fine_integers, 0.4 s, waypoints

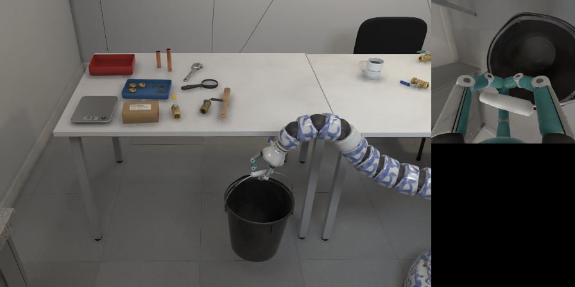R 968 -198 670, 49 -5 -87, -77 44 -46, 0, tips 0 -6 133, 6 5 133, -7 5 133. Camera 1157 1037 1709, -2 -81 -58, -100 2 1
96827,-19816,66988,-14074,23036,-4313,0,0,-638,13261,576,543,13335,-742,541,13303

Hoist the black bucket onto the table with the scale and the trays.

96816,-19857,71557,-14181,23000,-4292,0,0,-384,13081,260,315,13042,-466,302,13042
